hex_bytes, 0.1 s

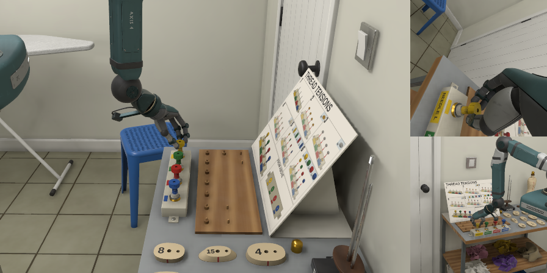R -75 539 991, 40 90 -19, 44 0 90, 17, tips 14 32 123, 22 64 125, 4 64 124. Camera 615, 0 46 89, 100 0 0

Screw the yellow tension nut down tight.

8017FB7F486A924959FB68028257E67F57EE7E68017EF7F1
